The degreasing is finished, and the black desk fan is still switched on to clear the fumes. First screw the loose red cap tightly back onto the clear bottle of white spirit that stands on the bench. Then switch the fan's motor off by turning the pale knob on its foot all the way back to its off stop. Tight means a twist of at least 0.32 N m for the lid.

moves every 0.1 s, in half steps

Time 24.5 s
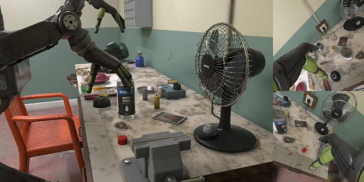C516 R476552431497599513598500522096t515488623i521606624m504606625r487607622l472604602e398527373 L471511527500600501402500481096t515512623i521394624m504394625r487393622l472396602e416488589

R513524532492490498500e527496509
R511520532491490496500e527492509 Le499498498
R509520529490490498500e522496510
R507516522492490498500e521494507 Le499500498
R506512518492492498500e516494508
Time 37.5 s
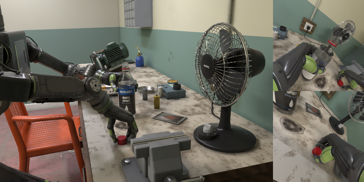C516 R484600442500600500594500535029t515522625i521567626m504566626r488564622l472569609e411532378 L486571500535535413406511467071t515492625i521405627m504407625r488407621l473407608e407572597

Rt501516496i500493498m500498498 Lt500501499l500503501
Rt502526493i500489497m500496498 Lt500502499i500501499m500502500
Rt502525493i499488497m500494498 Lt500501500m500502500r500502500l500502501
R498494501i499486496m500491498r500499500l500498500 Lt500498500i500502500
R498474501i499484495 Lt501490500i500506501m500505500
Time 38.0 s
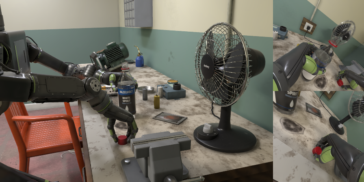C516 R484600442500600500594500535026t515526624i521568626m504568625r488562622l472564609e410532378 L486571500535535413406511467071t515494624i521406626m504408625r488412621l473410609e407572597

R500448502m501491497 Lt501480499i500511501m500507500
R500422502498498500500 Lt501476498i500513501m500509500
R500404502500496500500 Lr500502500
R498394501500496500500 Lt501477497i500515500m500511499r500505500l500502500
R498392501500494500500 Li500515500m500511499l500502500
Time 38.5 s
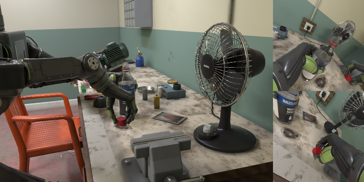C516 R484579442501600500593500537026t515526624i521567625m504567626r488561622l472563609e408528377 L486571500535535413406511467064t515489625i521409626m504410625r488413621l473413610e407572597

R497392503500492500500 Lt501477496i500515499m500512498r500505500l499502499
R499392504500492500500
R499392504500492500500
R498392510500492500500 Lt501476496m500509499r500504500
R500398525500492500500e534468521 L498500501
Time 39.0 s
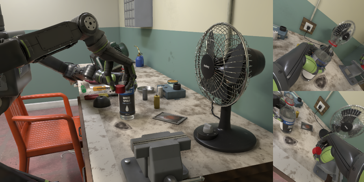C516 R484551443501600500590499543026t515526624i521567625m504567625r488561622l472563609e411523379 L486571500535535413406511467061t515488624i521412625m504412625r488415622l472415609e407572597

R501406544500490500500e544460530 L498502501
R502424566500490502500e554464538 L498504501
R501444587500490500500e559468546 L497506503
R504466600500492500500
R505484604500492500500
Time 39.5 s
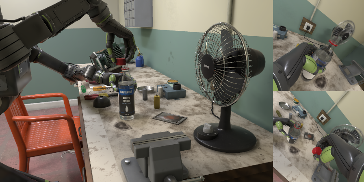C516 R485533461500600500586500551026t515526624i521567625m504567625r488561622l472563609e425514389 L486571500535534413406512467061t517488624i521412625m504412625r488416622l472415609e406573596

R504496606500492500500
R504498606500492500500 Lt498477496m500508500r500504500
R502498606500492500500
R503498602500494498500
R502500589500494498500
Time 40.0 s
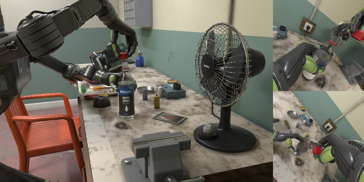C516 R486533489500600499582500557026t515526624i521567625m504567625r488561622l472563609e440509408 L486571500535534413406512467061t517488624i521412625m504413625r488416622l472415609e406573596

R502502573e526486552 Lt496477496
R500512548502496500500e515494531
R498518524
R498516508
R498504501500500498500
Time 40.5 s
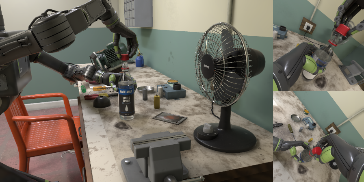C516 R487536500500600500580500560026t515526624i521567625m504567625r488561622l472563609e444508415 L486571500535534413406512467061t517488624i521412625m504413625r488416622l472415609e406572596

hold
hold
hold
Lt495477496r501504499
hold
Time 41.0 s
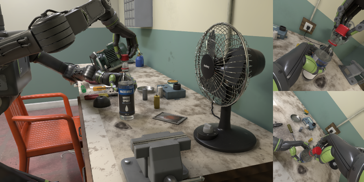C516 R487536500501600500580500560026t515526624i521567625m504567625r488561622l472563609e444508415 L486571500535534413406512467061t517488624i522412625m504413625r488416622l472415609e406573596

hold
hold
Rt503524493i499485496m500491497
hold
hold
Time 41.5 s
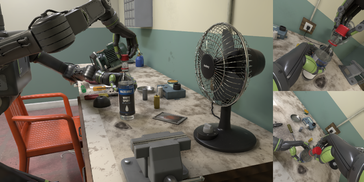C516 R487536500500600500580500560026t516526624i521567626m503567625r488561622l472563609e444508415 L486571500535534413406512467061t516488624i522412625m505413625r488416621l472415609e406572596

hold
hold
hold
hold
hold
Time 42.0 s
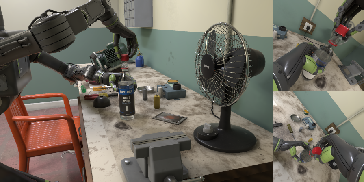C516 R487536500500600500580500560026t516526624i521567626m503567625r488561622l472563609e444508415 L486571500535534413406512467061t516488624i522412625m505413625r488416621l472415609e406572596

hold
hold
hold
hold
hold
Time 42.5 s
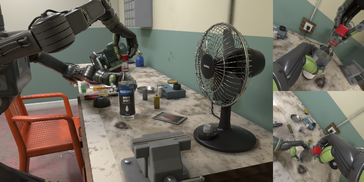C516 R487536500500600500580500560026t516526624i521567626m503567625r488561622l472563609e444508415 L486571500535534413406512467061t516488624i522412625m505413625r488416621l472415609e406573596

hold
hold
hold
hold
Lt495477496i499512500m500508499
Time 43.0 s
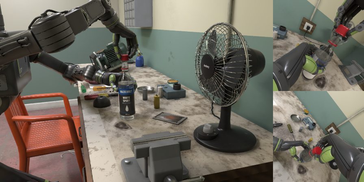C516 R487536500500600500580500560026t516526624i521567626m503567625r488561622l472563609e444508415 L486571500535534413406512467061t516488624i522412625m505413625r488416621l472415609e406573596

Rt501523492m501491496
hold
hold
hold
hold
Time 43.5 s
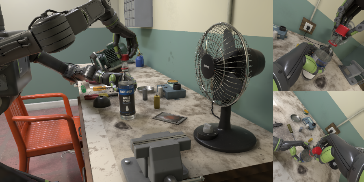C516 R487536500500600500580500560026t515526624i521567626m504567625r488561622l472563609e444508415 L486571500535534413406512467061t515488624i522412625m505412625r488416621l472415609e406572596

hold
hold
hold
hold
hold
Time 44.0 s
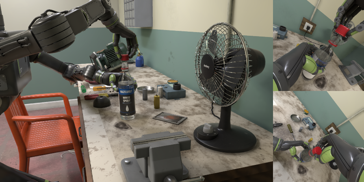C516 R487536500500600500580500560026t515526624i521567626m504567625r488561622l472563609e444508415 L486571500535534413406512467061t515488624i522412625m505412625r488416621l472415609e406572596

hold
hold
hold
hold
hold
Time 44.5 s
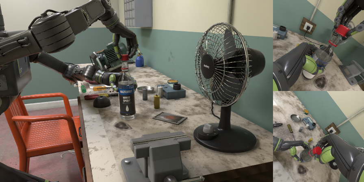C516 R487536500500600500580500560026t515526624i521567626m504567625r488561622l472563609e444508415 L486571500535534413406512467061t515488624i522412625m505412625r488416621l472415609e406572596

hold
hold
hold
hold
hold
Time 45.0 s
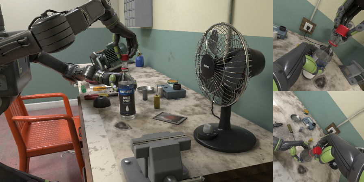C516 R487536500500600500580500560026t515526624i521567626m504567625r488561622l472563609e444508415 L486571500535534413406512467061t515488624i522412625m505412625r488416621l472415609e406572596

hold
hold
hold
hold
hold
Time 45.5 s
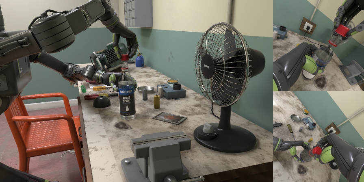C516 R487536500500600500580500560026t515526624i521567626m504567625r488561622l472563609e444508415 L486571500535534413406512467061t515488624i522412625m505412625r488416621l472415609e406572596

hold
hold
Lt497477496m500509499r500504500
hold
hold
